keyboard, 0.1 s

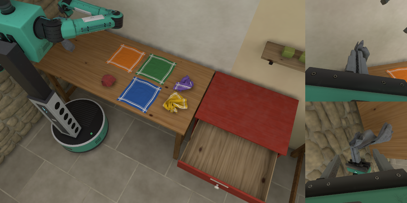R -732 1096 1489, -53 73 43, 56 68 -47, 78. L -828 1178 1524, 63 -1 77, 76 20 -62, 3. Base. Camera 2385, -3 85 52, 100 4 0

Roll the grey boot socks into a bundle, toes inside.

R> a6 f3 w5 k2 l2 x3 L> x3
